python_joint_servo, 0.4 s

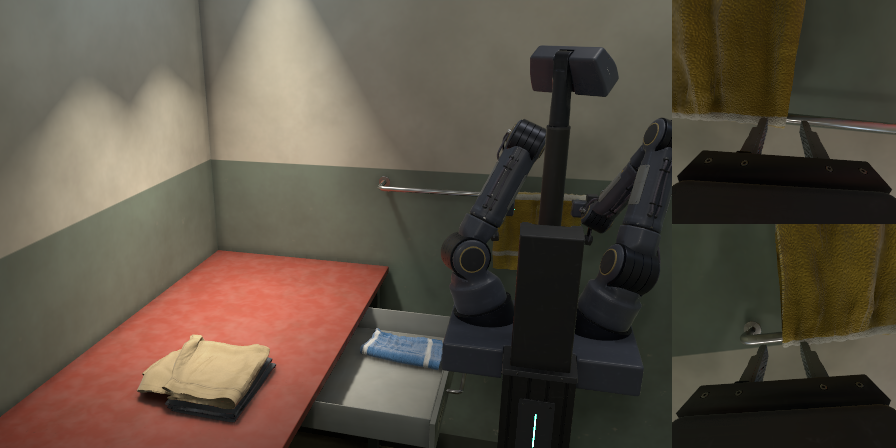R joints -16 25 0 131 -164 61 154, 545 -131 1158, 99 6 -9, -5 100 1, 46. L joints -65 48 -66 132 2 -56 22, 545 140 1148, 99 -5 -9, 5 100 0, 46. Torso joints 583. Base. Camera -1594 63 1768, 91 27 -32, 28 -96 -2
right.servo_j([-0.272, 0.434, -0.006, 2.285, -2.863, 1.061, 2.688])
right.gripper.move(0.046)
left.servo_j([-1.138, 0.834, -1.145, 2.297, 0.042, -0.985, 0.377])
left.gripper.move(0.046)
torso.move(0.583)
base.move(0.000, 0.000, 0.000)

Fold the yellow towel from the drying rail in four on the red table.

right.servo_j([-0.228, 0.443, 0.040, 2.270, -2.863, 1.060, 2.667])
right.gripper.move(0.047)
left.servo_j([-1.125, 0.839, -1.138, 2.281, 0.041, -0.979, 0.382])
